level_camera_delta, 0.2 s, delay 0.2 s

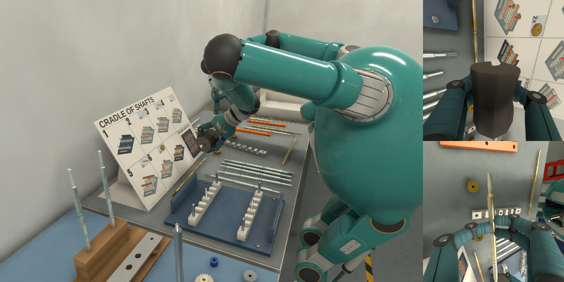R 86 430 1126, 40 89 -22, 81 -46 -37, 2, tips 0 -12 129, 12 8 130, -12 8 131. L -25 448 900, -61 75 26, -68 -67 30, 13, tips 0 19 146, 12 -12 147, -12 -11 147. Base. Camera 554, 0 43 90, 100 -1 0

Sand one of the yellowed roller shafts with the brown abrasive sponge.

R499501503501500501498t500517487i500487492m500483487 L497498498500500499496t500500500i500500500m500499500 B500500500
